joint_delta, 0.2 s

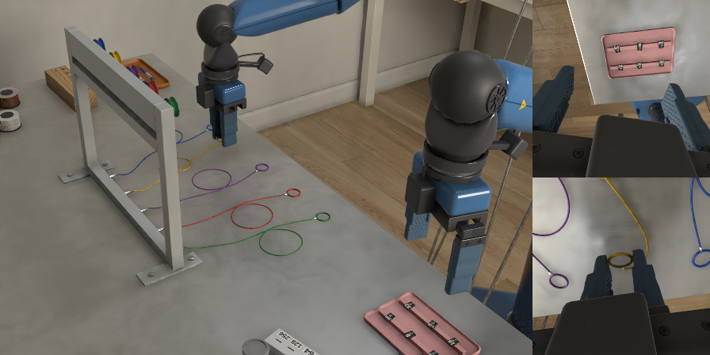R joints -2 30 50 -1 -82 -15, 590 -201 37, -3 -1 -100, 29 -96 0, 25. L joints 24 15 99 0 -114 -24, 475 393 181, 0 0 -100, 0 -100 0, 94. Torso joints 786. Camera 875 980 733, -25 -80 -55, -96 29 1

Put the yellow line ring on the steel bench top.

R484527421496526517494 L500500501500500500500
